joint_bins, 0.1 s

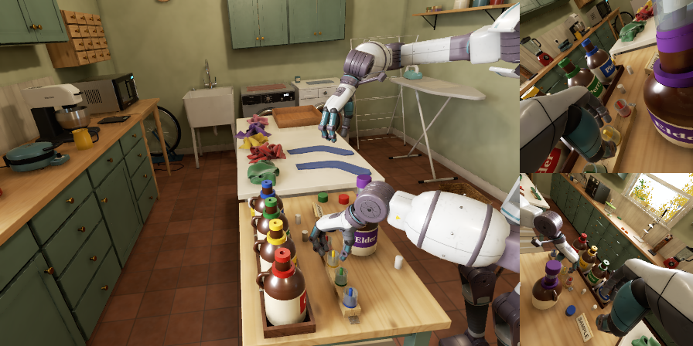R joints 84 63 -76 121 66 -61 30, 620 -200 318, 0 0 -100, 87 50 0, 41, tips 22 27 153, 34 89 155, 9 88 154. L joints 45 32 -47 92 46 -59 -1, 710 87 45, 0 0 -100, -76 65 0, 40, tips 21 -28 154, 34 -88 155, 9 -89 154. Torso joints 553. Camera 925 804 664, -2 -91 -42, -100 6 -8

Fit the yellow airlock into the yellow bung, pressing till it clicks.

128 128 128 128 128 128 128 87 128 128 128 128 128 128 128 128 128 127 128 128 127 128 129 127 66 128 127 128 128 129 128 128 129 128 128
